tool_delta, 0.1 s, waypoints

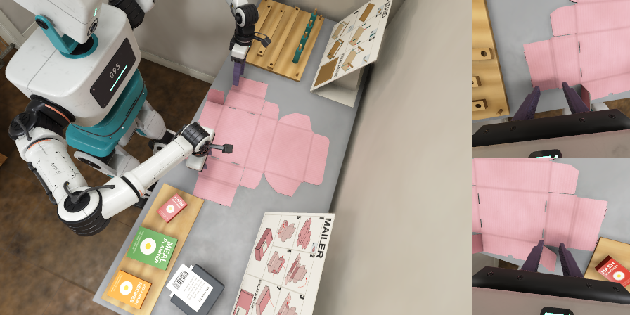R -63 898 360, 5 99 16, -30 16 -94, 41. L 52 899 723, -5 99 -16, -30 -17 -94, 59. Base. Camera 959, 5 92 38, 100 -5 0

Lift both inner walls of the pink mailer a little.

R518518504506501500519 L518482503500500500501 B500500500
